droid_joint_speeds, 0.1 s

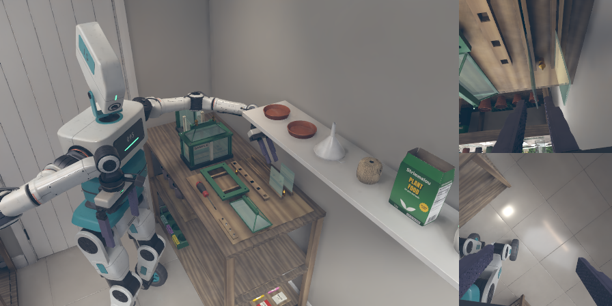R joints 159 73 -129 119 -62 105 -137, 320 -349 342, 0 0 -100, 0 -100 0, 128. L joints 65 62 -63 65 -64 57 125, 636 391 172, 53 -52 -67, 68 73 -2, 28. Torso joints 395. Base. Camera 888 -999 1159, -26 79 -56, 95 32 0

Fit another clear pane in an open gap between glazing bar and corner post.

[0.00, 0.00, 0.00, 0.00, 0.00, 0.00, 0.00, 0.00, -0.02, -0.09, -0.02, -0.06, -0.02, -0.05, -0.02, 0.78, 0.000, 0.000, 0.000, 0.00]
